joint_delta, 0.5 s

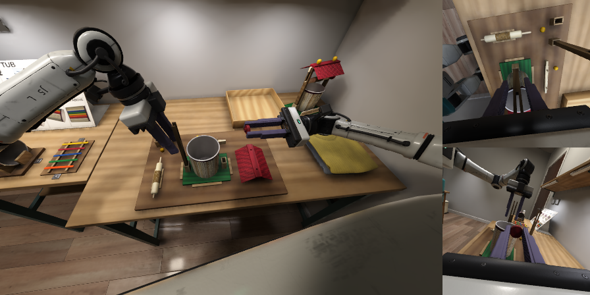R joints 41 72 -63 92 -4 63 -122, 447 -201 186, 17 99 0, 97 -17 17, 29. L joints 81 24 -68 92 -90 96 -33, 467 35 171, -4 -25 -97, 99 -17 0, 40. Torso joints 345. Base. Head -16 50. Camera 144 -21 509, 61 -18 -77, -28 -96 0

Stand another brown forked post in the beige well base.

R500500500500500500500471 L536426493287491506363503 B500500500 E501500
